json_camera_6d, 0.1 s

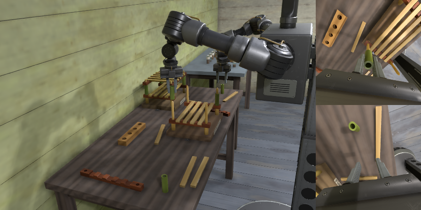R 442 -165 1949, 6 93 36, 88 12 -45, 44. L 73 -75 1442, 6 93 37, 100 -7 2, 23. Base. Camera 715, -6 -93 -37
{"right": {"position": [0.442, -0.165, 1.949], "rotation": [0.464, -0.345, 0.816, 0.884, 0.118, -0.453], "gripper": 0.044}, "left": {"position": [0.073, -0.075, 1.442], "rotation": [-0.047, -0.363, 0.930, 0.997, -0.075, 0.021], "gripper": 0.023}, "base": [0.000, 0.000, 0.000]}

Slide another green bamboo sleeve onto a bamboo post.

{"right": {"position": [0.456, -0.170, 2.000], "rotation": [0.465, -0.348, 0.814, 0.883, 0.123, -0.452], "gripper": 0.044}, "left": {"position": [0.072, -0.075, 1.442], "rotation": [-0.046, -0.362, 0.931, 0.997, -0.074, 0.020], "gripper": 0.000}, "base": [0.000, 0.000, 0.000]}
